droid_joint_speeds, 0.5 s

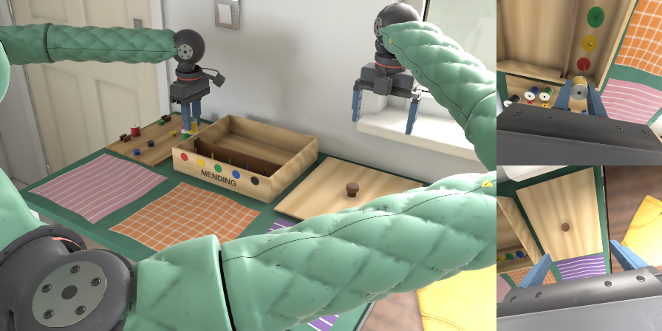R joints 107 49 -94 92 -79 99 -136, 828 -320 233, 0 0 -100, 0 -100 0, 110. L joints 101 44 -97 104 98 -89 -31, 774 177 126, 0 0 -100, -100 0 0, 28. Torso joints 490. Base. Camera -142 -595 671, 73 47 -50, 54 -84 0

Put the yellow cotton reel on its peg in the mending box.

[0.00, 0.00, 0.00, 0.00, 0.00, 0.00, 0.00, 0.00, -0.02, -0.18, -0.02, 0.01, -0.01, 0.06, 0.18, 0.80, 0.000, 0.000, 0.000, 0.000]
